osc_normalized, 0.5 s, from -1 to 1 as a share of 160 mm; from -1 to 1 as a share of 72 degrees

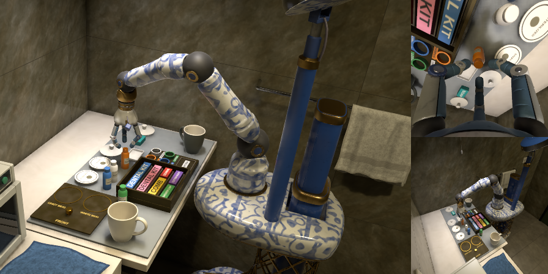R 539 -7 943, 0 1 -100, 100 0 0, 38, tips 0 -27 147, 23 13 147, -23 13 147. Base. Camera -69 1313 1798, 19 -85 -48, -95 -28 11

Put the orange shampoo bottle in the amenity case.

[-0.011, -0.001, -0.159, 0.000, 0.000, 0.000, 0.54, 0.000, 0.016, 0.000, -0.010, -0.008, -0.001, 0.010, -0.008, -0.001, 0.000, 0.000, 0.000]
